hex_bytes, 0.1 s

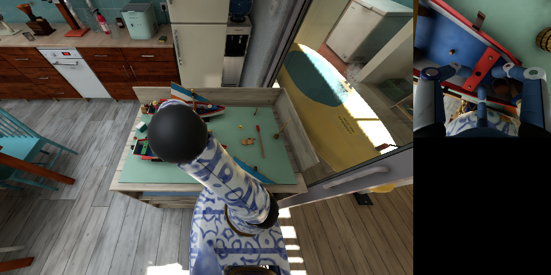R -85 659 365, -1 100 0, 100 1 2, 38, tips 0 -27 132, 23 13 132, -24 14 132. Base. Head 0 57. Camera 1594, 0 84 55, 100 0 0

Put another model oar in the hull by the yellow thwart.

81687274C7F47F37C8BB5800800800800800800800800800800800800800800
